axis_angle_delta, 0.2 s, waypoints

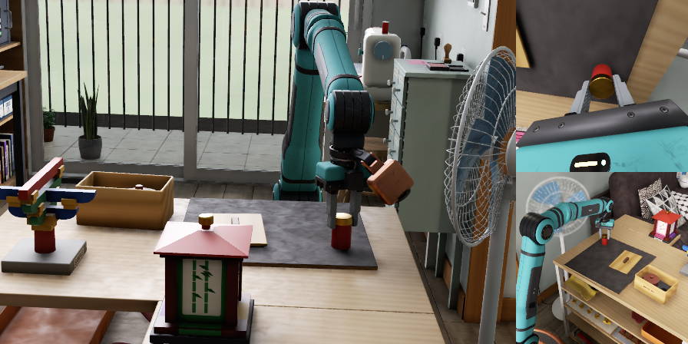R 792 249 70, 0 -1 -100, -62 79 0, 39. Camera 2402 487 613, -93 -24 -27, -26 97 3

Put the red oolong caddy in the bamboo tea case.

position: -0.1 -0.7 2.7; rotation: -0.12 0.11 0.99 0.5; gripper: 3.1
